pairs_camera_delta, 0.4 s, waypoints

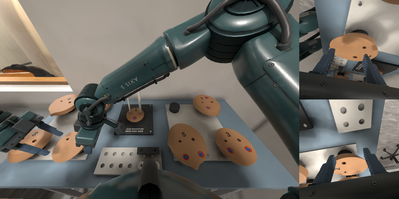R -207 152 363, -35 73 59, 6 64 -76, 60. L -354 156 362, 54 64 55, -2 -65 76, 60. Base. Head 0 40. Camera 459, 0 -76 -64

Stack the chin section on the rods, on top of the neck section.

R: position x=-2 y=+11 z=+5 rotation rx=-0.1 ry=+0.1 rz=-0.1 | L: position x=-3 y=+11 z=+6 rotation rx=+0.0 ry=-0.4 rz=+0.3 | base forward=+0 left=+0 turn_left=+0.0
